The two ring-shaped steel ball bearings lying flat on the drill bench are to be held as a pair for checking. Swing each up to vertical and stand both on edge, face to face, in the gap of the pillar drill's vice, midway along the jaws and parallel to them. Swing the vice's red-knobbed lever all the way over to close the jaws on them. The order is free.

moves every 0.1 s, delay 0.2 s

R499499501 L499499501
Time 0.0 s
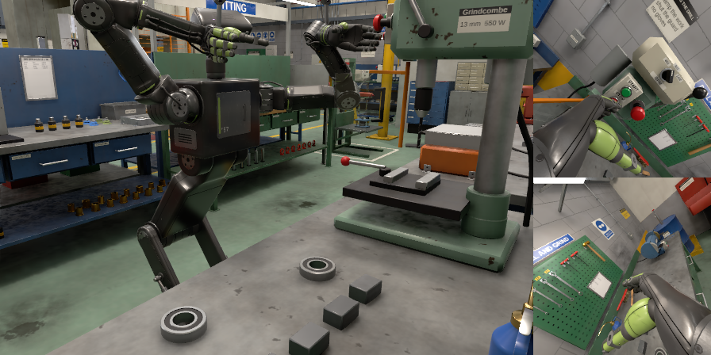C516 R488490485581515444443500418096t515488623i521606624m504606625r487607622l472604602e394468513 L559479543489508401401494510096t515512623i521394624m504394625r487393622l472396602e574528633

hold
Ri501500500r500489501l500498501
Ri502500500m501500500r500458494l502476507
Rm502500500r502436467l506446496
Rm502500500r503449447l507439468
Ri501500500r502476456l504462454
Rl502488463
Rl500500483
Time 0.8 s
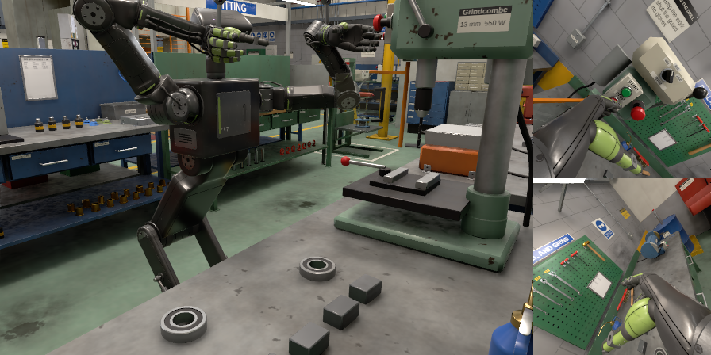C516 R488489485581515444443500418096t515488623i523606624m506606625r490540581l478542587e394468513 L559479543489508401401494510096t515512623i521394624m504394625r487393622l472396602e574528633

Rt500501500i500498501m500499500r500501495l501500494
R498501495500500501500t500504501i500496501m500498500e498506491
R496504486501499502500t500513503i500492502m500493501r500500496l501500497e494514482
R493509474502498504500t500501500i501500500m500498500r500500499l500501500e487524476
R490515462503498507500i500503500l500500501
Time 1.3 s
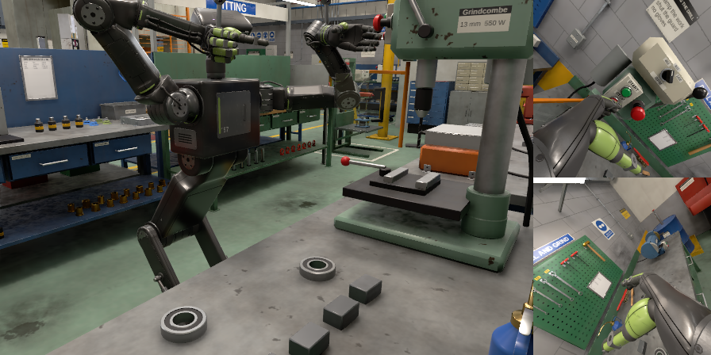C516 R488490484581516444444499417096t515490624i524602625m506605625r490540567l479539560e393471509 L559479543489508401401494510096t515512623i521394624m504394625r487393622l472396602e574528633

R487520455504497508500l500500501
R485522454504497508500
R485524456503497508500t500499500
R485526458503497509500
R484528460504498509500
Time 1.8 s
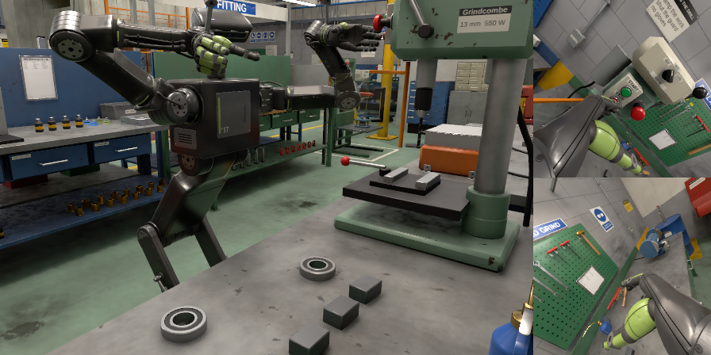C516 R482500463581530450448498414096t515491623i524602626m506603625r490540566l479539560e381494495 L559479543489508401401494510096t515512623i521394624m504394625r487393622l472396602e574528633

R483529461504498509500
R486528467503498508500e494555486
R490524475502498507500e493524499
R491521480502498506500
R488523479503499506500
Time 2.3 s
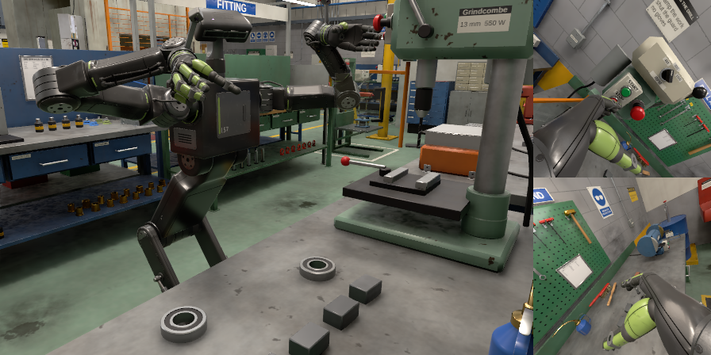C516 R474517442578546458454497411096t515490624i524602626m506603625r490540566l479539560e376519488 L559479543489508401401494510096t515512623i521394624m504394625r487393622l472396602e574528633

R485529475503498507500
R483535471503498508500
R482539470504497509500
R482540471504497509500
R482540473504497509500
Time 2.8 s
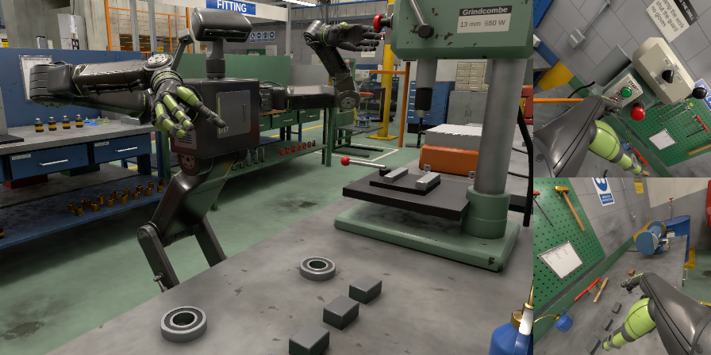C516 R467533429573558464458496409096t515490624i524602626m506603625r490540566l479539559e371512495 L559479543489508401401494510096t515512623i521394624m504394625r487393622l472396602e574528633

R483541476504498509500
R484542478504498509500
R485543480504497509500
R485545481504497509500
R485546482503497509500
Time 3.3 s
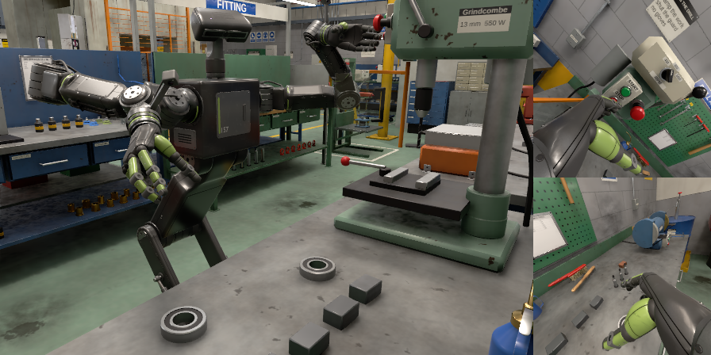C516 R457557415564572473464497407096t515490624i524602626m506603625r490540566l479539559e373513493 L559479543489508401401494510096t515512623i521394624m504394625r487393622l472396602e574528633

R486546485503497509500
R488546488503498508500
R490545490503498508500
R493540494503498507500
R496528497502499505500
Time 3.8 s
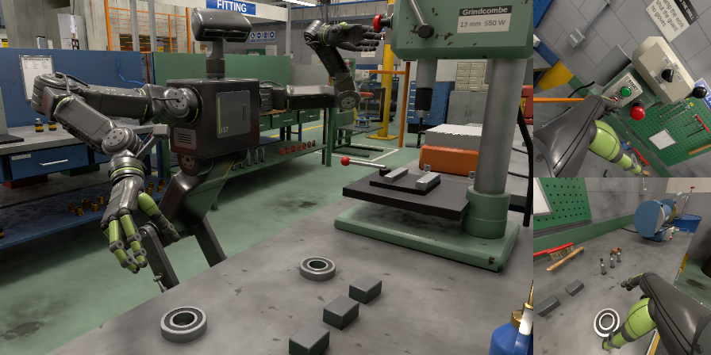C516 R450582406553583482469499405096t515490624i524602626m506603625r490540566l479539559e377522487 L559479543489508401401494510096t515512623i521394624m504394625r487393622l472396602e574528633

R499515500501499503500
R500505501
R500500502500500501500
hold
hold
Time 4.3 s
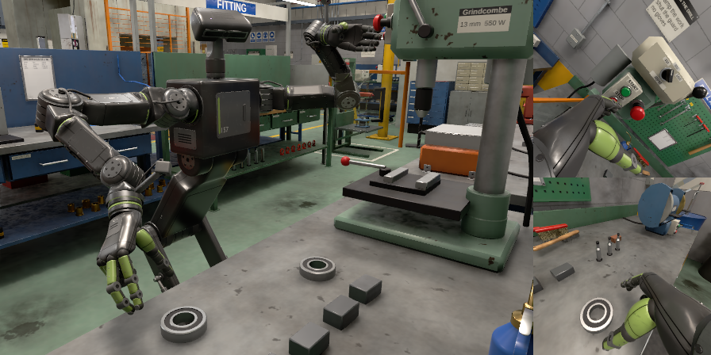C516 R448594405548586486472500404096t515490624i524602626m506603625r490540566l479539559e379527485 L559479543489508401401494510096t515512623i521394624m504394625r487393622l472396602e574528633

hold
hold
R500496502
hold
hold
hold
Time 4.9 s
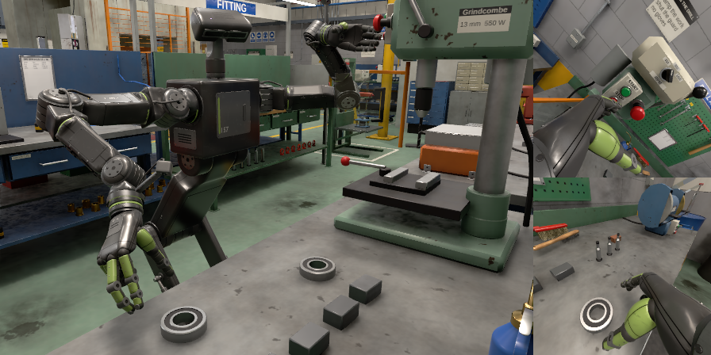C516 R448593405548587486472500404096t515490624i524602626m506603625r490540566l479539559e379527485 L559479543489508401401494510096t515512623i521394624m504394625r487393622l472396602e574528633

R507504500
R515510499
R522517498
R526521497
R522524497
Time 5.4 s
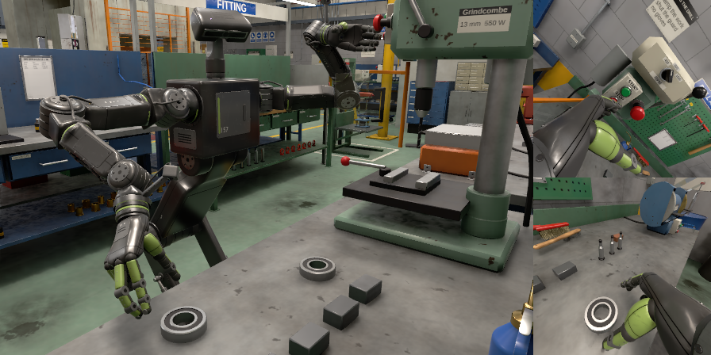C516 R454598404548587486472500404096t515490624i524602626m506603625r490540566l479539559e382535483 L559479543489508401401494510096t515512623i521394624m504394625r487393622l472396602e574528633

R515521498
R507515500
R503509501
R500504501
R500502502
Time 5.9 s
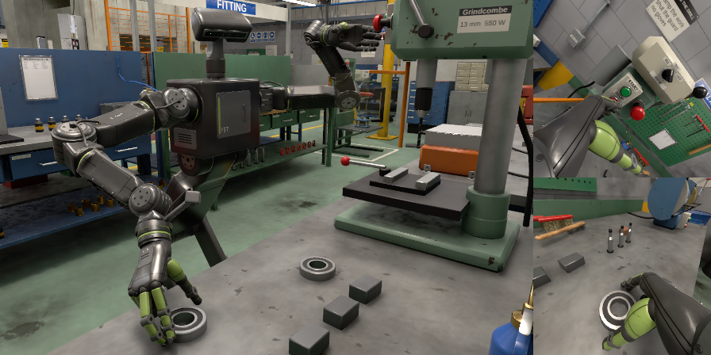C516 R461608403548587486472500404096t515490624i524602626m506603625r490540566l479539559e387546481 L559479543489508401401494510096t515512623i521394624m504394625r487393622l472396602e574528633

hold
Rm500501500
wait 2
Rt500508501i500497500m500495500
Ri500497500
Ri500499499m499494500
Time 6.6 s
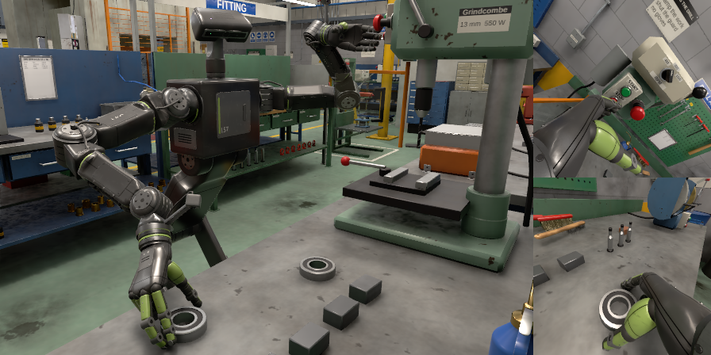C516 R461609403548587485472499404096t515490624i523602626m507604625r490540566l479539559e388547481 L559479543489508401401494510096t515512623i521394624m504394625r487393622l472396602e574528633

Rt500504500m499494501
Rt500504500i501508498m499494501
Rm499494501
Rt500504500m499495500
Rt500504500m499495500
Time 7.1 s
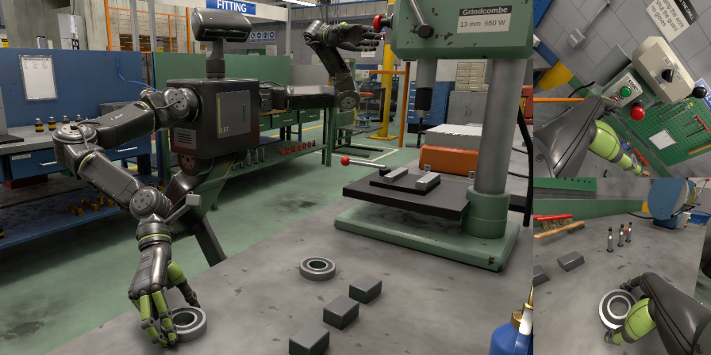C516 R461609403548587485472499404083t515500625i524599626m507599625r490540566l479539559e388547481 L559479543489508401401494510096t515512623i521394624m504394625r487393622l472396602e574528633

R500500501t500504500i500501500m499495500
Rt500499500m499495500
Rm499494500
hold
Rm499494501
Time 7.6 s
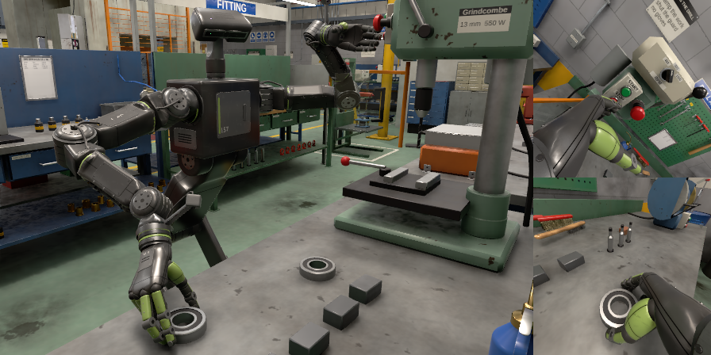C516 R461609402548587485472499404082t515501625i524604625m507593625r490540566l479539559e388547481 L559479543489508401401494510096t515512623i521394624m504394625r487393622l472396602e574528633

hold
Rm499494501
Rt500506500i499496501m499497500
Rt501530498i499484503m499485498r500500498l500500498
Rt503552489i498472504m499474495r500500497l501500497
Rt505559481i498469501m499467492
Ri498472501m499465492r500500497l501501497
R500496502t505559478i498470498m499463490r500500497
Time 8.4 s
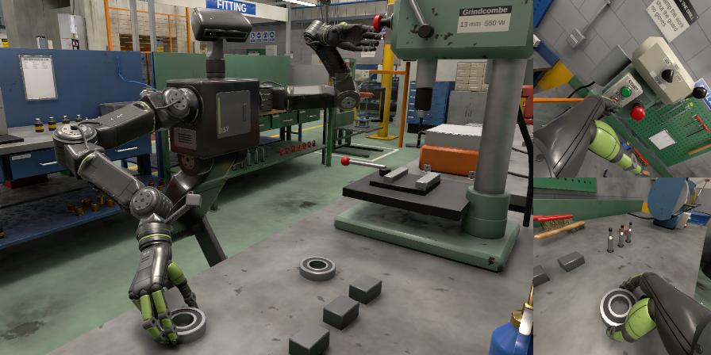C516 R461609403548587485472499404071t515508625i524595627m506592625r490540564l479539557e388547481 L559479543489508401401494510096t515512623i521394624m504394625r487393622l472396602e574528633

R500489502l500500498
R501479502499498501500m499462490r500500497l500500498
R502468502495494502500
R502463504492492503500r500501497l500501498
R504464506491491504500
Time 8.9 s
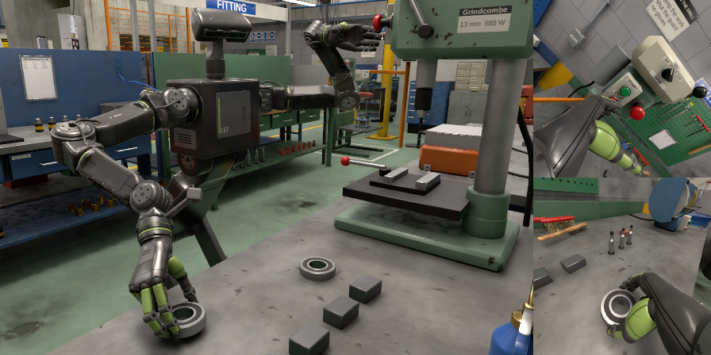C516 R461602403547587485476497403069t515508625i524593627m505592625r490540560l479540554e386543481 L559479542489509401401494510096t515512623i521394624m504394625r487393622l472396602e574528633

R505471506492491504500
R504480504494494503500i497473499m501463490r500501498l500501498
R502488503496496501500
hold
R500497502500500500500r500502499
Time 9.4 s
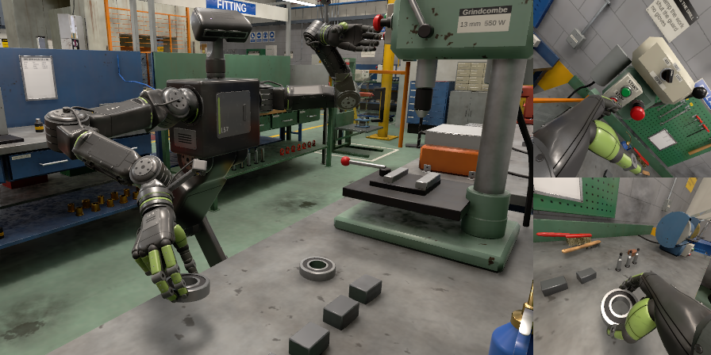C516 R463590404544588480489483402069t515508625i524593627m505592625r490541557l478541551e383537482 L559479543489508401401494510096t515512623i521394624m504394625r487393622l472396602e574528633

hold
hold
hold
R504492505497497501500
R509485509494494503500
R516479513491491505500
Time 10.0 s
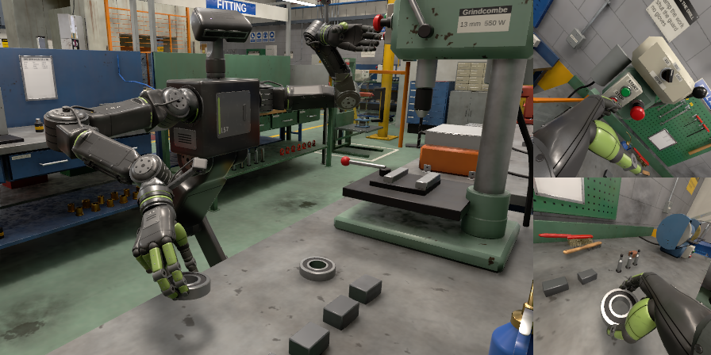C516 R464590405544588480489483402069t515508625i524593627m505592625r490543556l478541551e383537482 L559479543489508401401494510096t515512623i521394624m504394625r487393622l472396602e574528633

R522477516488488506500
R527478519487487506500
R528480520487487506500
R529482520487486506500
R529483520487486506500t504559478m501463490
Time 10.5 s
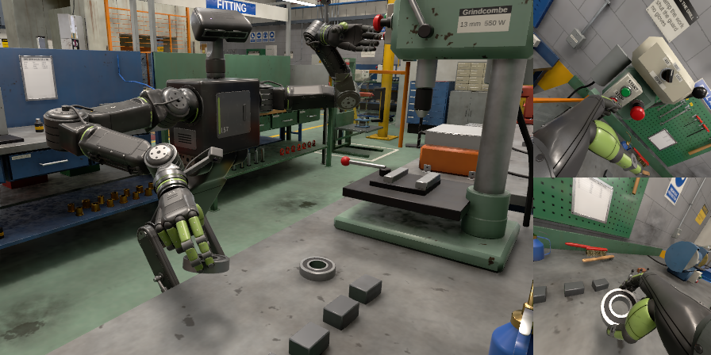C516 R475581411540587472511465407069t515508625i524593627m505592625r490543556l478541551e384538481 L559479543489508401401494510096t515512623i521394624m504394625r487393622l472396602e574528633

R529484521487487506500
R529486521487487506500
R530487521488486506500
R531488521488486506500
R531488521487487506500e517525497
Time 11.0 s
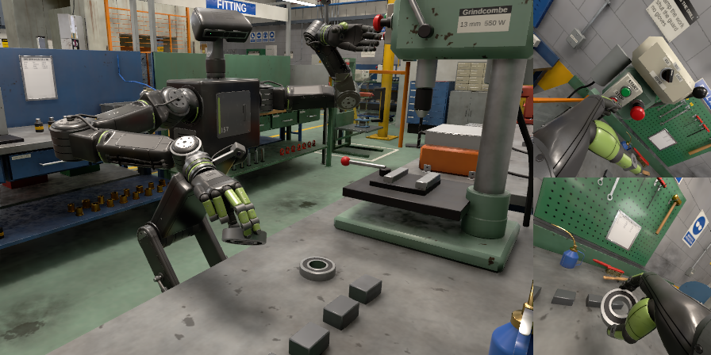C516 R490574421538584461538448423069t515508625i524592627m506592625r490543556l478541551e389544479 L559479543489508401401494510096t515512623i521394624m504394625r487393622l472396602e574528633

R530489522487487506500e519534500
R529490522487487506500e520535502
R529490521487487506500e522526501
R530491522487486506500e522517499
R531491522487486506500e521510497
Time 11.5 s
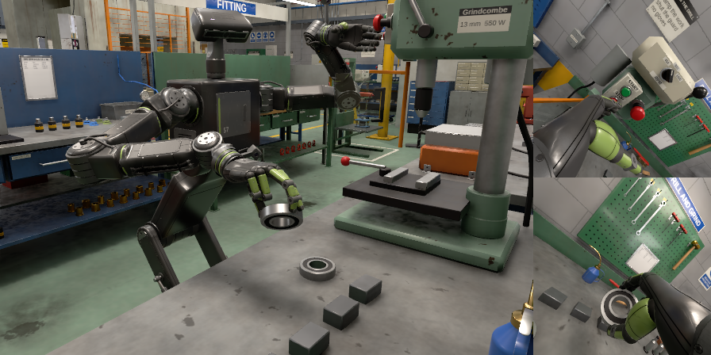C516 R507569431539579452560439449069t515508625i524592627m506592625r490543556l478541551e400559479 L559479543489508401401494510096t515512623i521394624m504394625r487393622l472396602e574528633

R530492523487486506500e520504495
R529492522487487506500e520501495
R529492523487487505500
R530492523487486505500
R530493523487486506500
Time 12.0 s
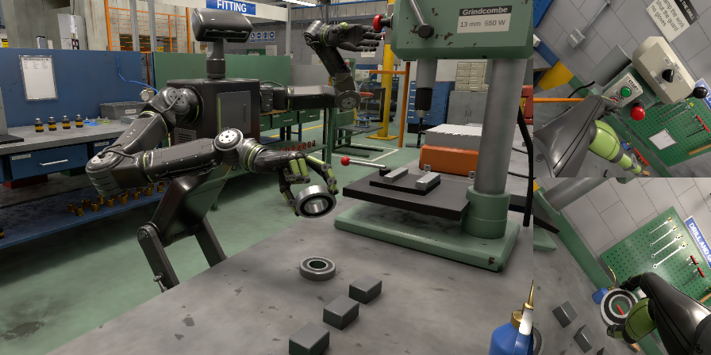C516 R524565441543571444577439481069t515508625i524592627m506592625r490543556l478541551e411562476 L559479543489508401401494510096t515512623i521394624m504394625r487393622l472396602e574528633

R529494523487487506500
R528494524488487506500
R528494524488486506500e522484493
R528494524487486506500e521476491
R528495524487487506500e523474492
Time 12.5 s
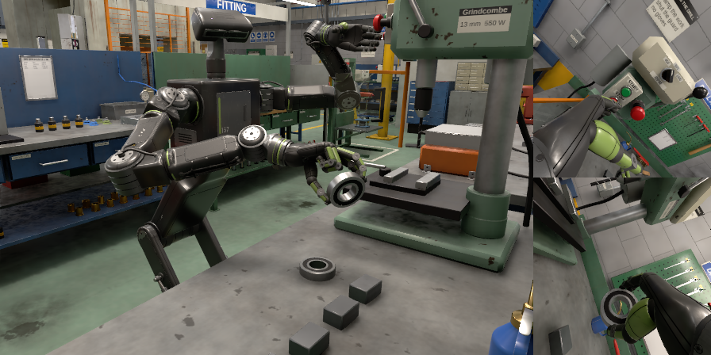C516 R540563452549563440584448515069t515508625i524592627m506592625r490543556l478541551e423558473 L559479543489508401401494510096t515512623i521394624m504394625r487393622l472396602e574528633

R528496525488487506500i496472499e524469493
R527495525488486505500e525462494
R526495525487486506500e526458497
R526496525487487506500e530459500
R526495525487487506500e531458503
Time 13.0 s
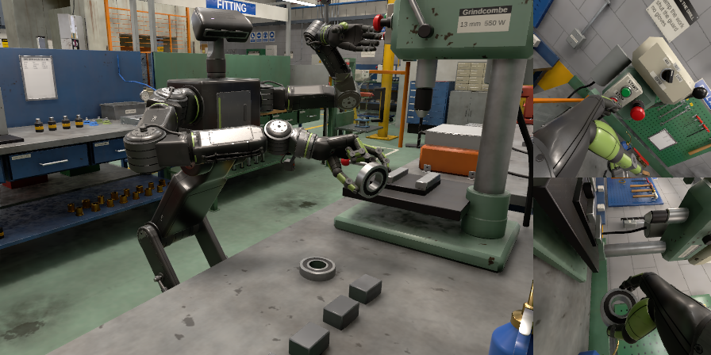C516 R556562465558555440581465546069t515508625i524592627m506592625r490543556l478541551e435540470 L559479543489508401401494510096t515512623i521394624m504394625r487393622l472396602e574528633

R525497526488487506500e533458508
R525496527488487506500e533458512
R523498527488487506500e533464515
R520496524489488505500e531468517
R515499519491491504500
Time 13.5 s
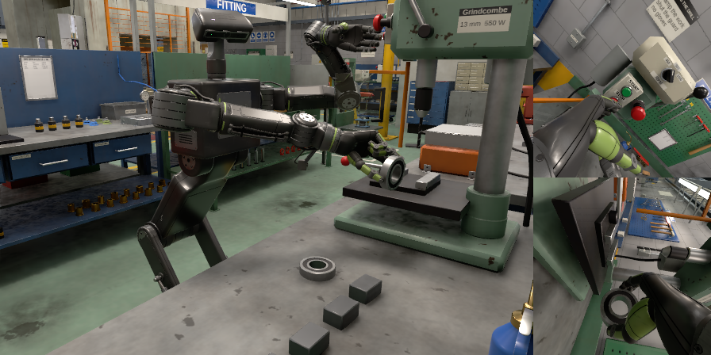C516 R571562478566549443570488570069t515508625i524592627m506592625r490543556l478541551e452519474 L559479543489508401401494510096t515512623i521394624m504394625r487393622l472396602e574528633

R508498511495495502500
R502498506498498501500
R499497501499499500500
R499498502
hold
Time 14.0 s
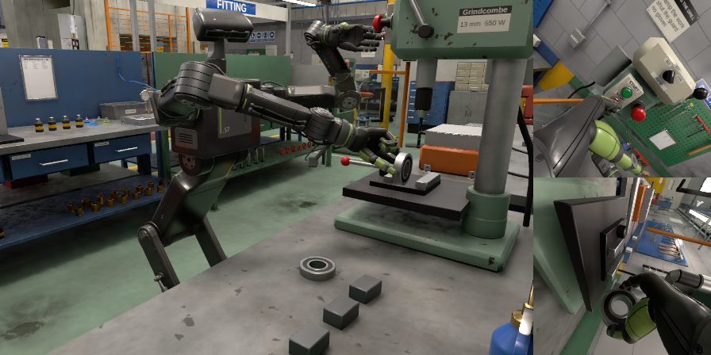C516 R577562485570547446562500579069t515508625i524593627m506592625r490543556l478541551e459512479 L559479543489508401401494510096t515512623i521394624m504394625r487393622l472396602e574528633

hold
hold
hold
hold
R497498500
hold
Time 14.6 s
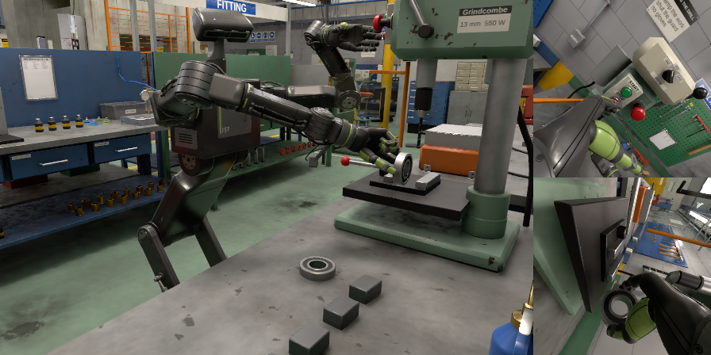C516 R577562485570547446561500579069t515508625i524593627m506592625r490543556l478541551e459512479 L559479543489508401401494510096t515512623i521394624m504394625r487393622l472396602e574528633

hold
R498498501
hold
R499498502
R503501508
R508505517499500499500t503558478i495472499m501463491
R513508525
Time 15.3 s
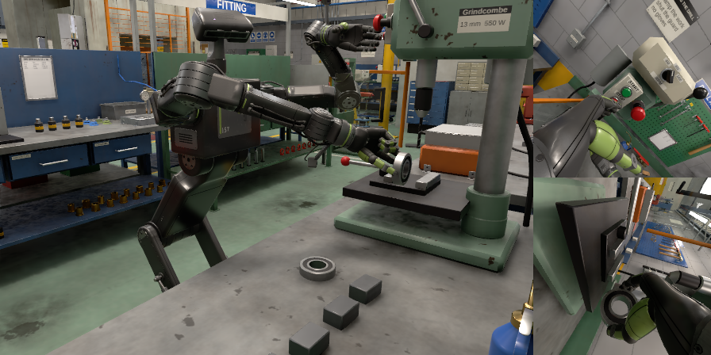C516 R577562485570547446561500579069t515508625i524593627m506592625r490543556l478541551e460513479 L559479543489508401401494510096t515512623i521394624m504394625r487393622l472396602e574528633

R516508530499501499500e522515509
R518506531499501498500e525510513
R518504530
R517501528
R517499526
